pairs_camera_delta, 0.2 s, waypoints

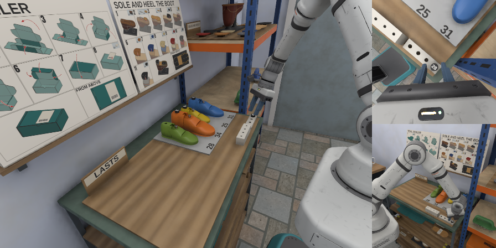R 329 -64 944, -27 87 41, -28 -48 83, 36. Base. Camera 501, -7 -86 -51

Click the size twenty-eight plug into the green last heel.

position x=+1 y=+11 z=+7 | base forward=+0 left=+0 turn_left=+0.0
